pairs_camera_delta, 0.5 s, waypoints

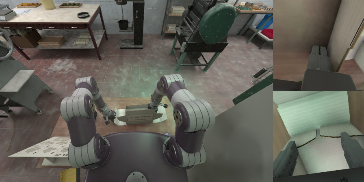R 138 177 890, 0 58 82, 1 82 -58, 79. L -195 266 899, 28 67 68, 96 -22 -18, 2. Base. Head 0 54. Camera 908, 0 -58 -81

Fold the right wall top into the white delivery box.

R: position x=+1 y=+7 z=+4 rotation rx=+0.1 ry=+0.5 rz=+0.4 grip=+1 | L: position x=+23 y=-17 z=-19 rotation rx=-4.5 ry=+4.9 rz=-1.8 grip=+24 | base forward=+0 left=+0 turn_left=+0.0 | head pan=-0.2 tilt=+0.0
